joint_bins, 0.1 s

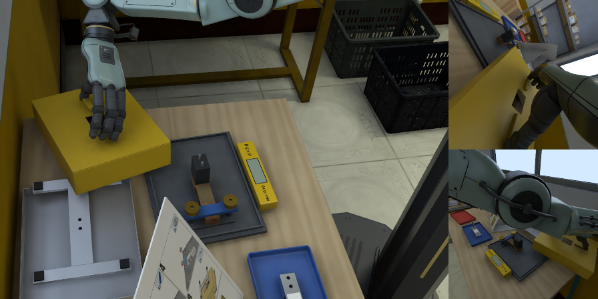R joints -5 54 26 52 -96 -143, 698 235 90, 19 46 -86, -74 65 18, 115, tips 20 -30 138, 27 145 136, 5 138 140, -16 138 139. Torso joints 668. Base. Camera 207 970 951, 17 -65 -74, -94 -33 8

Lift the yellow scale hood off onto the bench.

128 127 131 128 127 130 255 128 128 128 128 128 128 128 128 128 128 128 128 128 128 128 128
